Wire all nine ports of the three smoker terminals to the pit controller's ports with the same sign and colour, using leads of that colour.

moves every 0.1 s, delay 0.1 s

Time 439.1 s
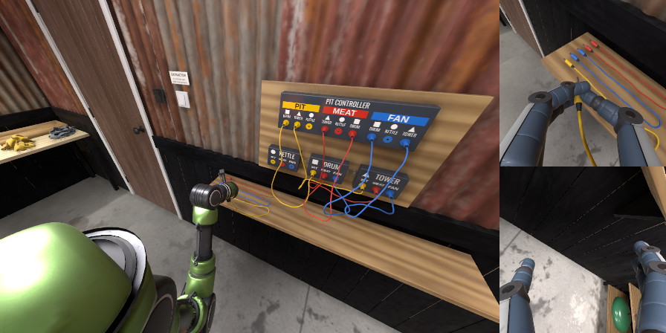C534 R590691277561547564566426491126t500425646i512574647m488574647e521644168 L471623388488566574598496519000t500505643i512501642m488486648e455657292 E527534

L528471474494522491500
L528472474494522491500
L528472473494522491500
L528472474494523491500
L528472474494522491500t500481490m500534480
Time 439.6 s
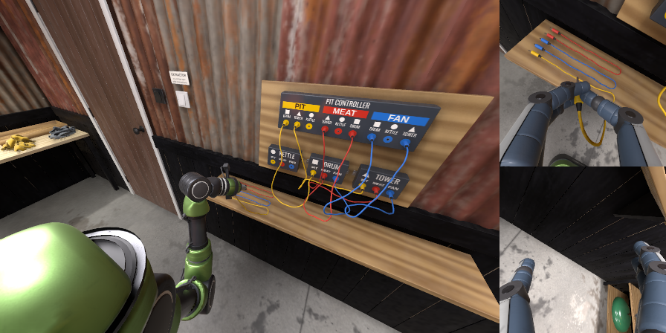C534 R590691277561547564566426491126t500425646i512574647m488574647e521644168 L483613378517570569598485490000t500505643i512501642m488486648e454653301 E527534

L529473476494522491500
L531474483496522492500
L533478494498521493500
L533486513503518496500
L532494531508513499500
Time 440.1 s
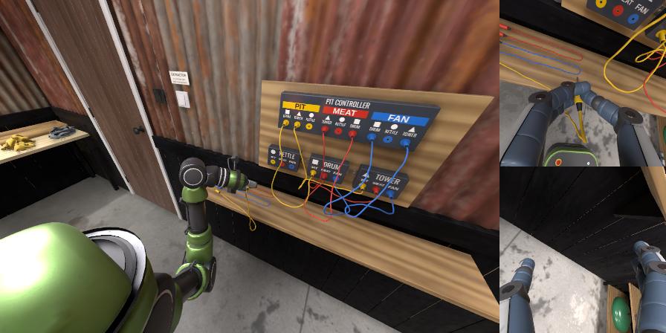C534 R590691277561547564566426491126t500425646i512574647m488574647e521644168 L498602372547570554587473459000t500505643i512501642m488486648e455646314 E527534

L529500543511510501500
L528502548513507501500
L526504550513507501500
L526504550513506501500t500482491m500534479
L525504549513506502500
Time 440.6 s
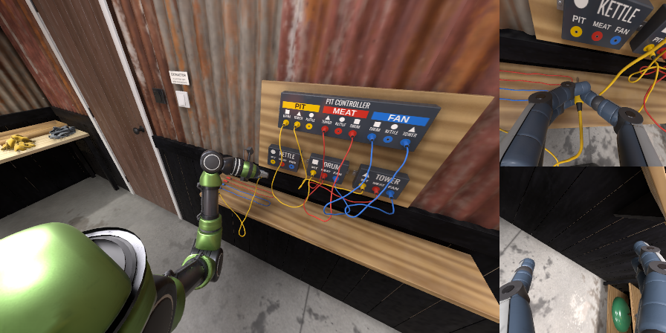C534 R590691277561547564566426491126t500425646i512574647m488574647e521644167 L510602392554561558581483444000t500505643i512501642m488486648e460642320 E527534

L524504547513505502500
L521504540511505502500
L516503532509504501500
L510501519506502501500
hold
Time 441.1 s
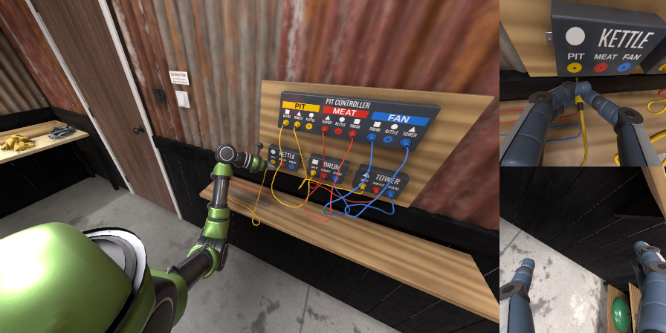C534 R590691276561547564566426491126t500425646i512574647m488574647e520644167 L519604408557553563577493436000t500506644i512502642m488487647e463637325 E527534

hold
hold
hold
hold
hold
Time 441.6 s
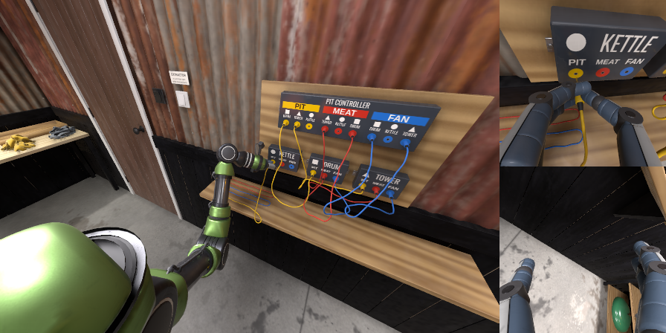C534 R590691276561547564566426491126t500425646i512574647m488574647e521644167 L519604409556553563577494436000t500506644i512502642m488487647e463637325 E527534

hold
hold
L501500501i500512493m500534478
L502500503
L502500504
L502500504
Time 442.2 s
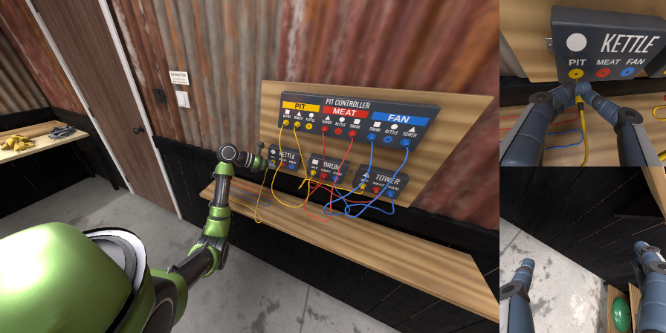C534 R590691276561547564566426491126t500425646i512574647m488574647e521644167 L519604409556553563577494436000t500506644i512502642m488487647e464637325 E527534

L502499503
L502499503
L502498503
L503499503
hold
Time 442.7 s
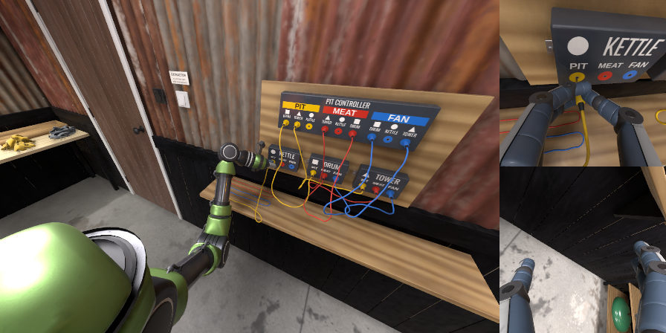C534 R590691277561547564566426491126t500425646i512574647m488574647e521644168 L520604411556553563577494436000t500507644i512502642m488487647e464636327 E527534

L502500503
hold
hold
hold
hold
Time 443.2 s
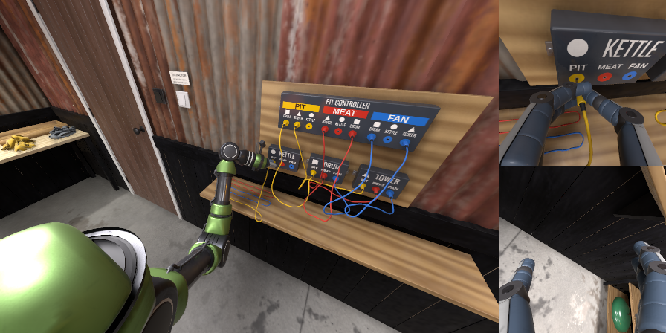C534 R590691277561547564566426491126t500425646i512574647m488574647e521645168 L521604412556553563577494436000t500508644i512503642m488488646e464635327 E527534

hold
hold
hold
L501501500
L499501498
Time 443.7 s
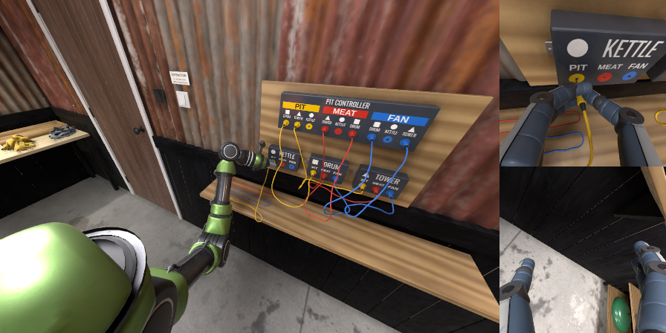C534 R590691277561547564566426491126t500425646i512574647m488574647e521645168 L521604412556553563577494436000t500508645i512503642m488488646e464635327 E527534

L498501496
L497500494
hold
hold
hold
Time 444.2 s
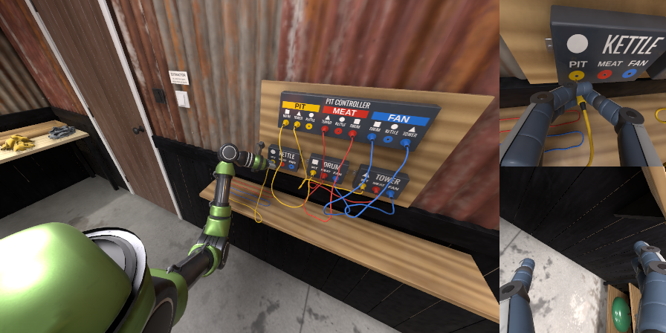C534 R590691276561547564566426491126t500425646i512574647m488574647e520644167 L520604410556553564577494436000t500508645i512503642m488488646e464636325 E527534

hold
L500499499
hold
L499499499502502499500
L499499499504503498500
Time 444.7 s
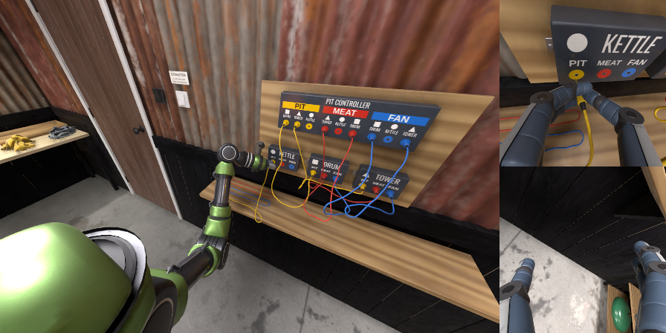C534 R590691276561547564566426491126t500425646i512574647m488574647e521644167 L520604410556553563577494436000t500508645i512503642m488488646e463637325 E527534

L499499499505504497500
L499499499506504497500
L499499499506504497500
L499499500505504497500
L500499501504503498500
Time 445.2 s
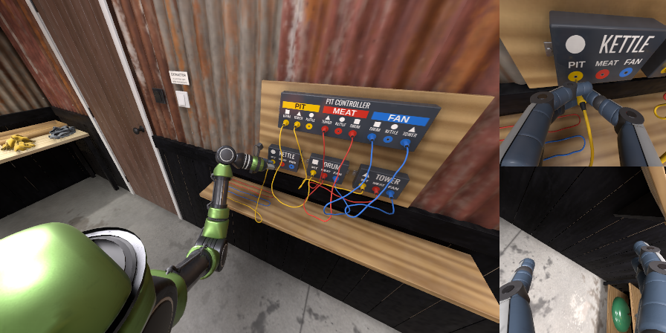C534 R590691276561547564566426491126t500425646i512574647m488574647e521644167 L519604410562546564573496432000t500508645i512503642m488488646e462638324 E527534

L501499502502502499500
L502500503
L502499503
L502499503
L502498502
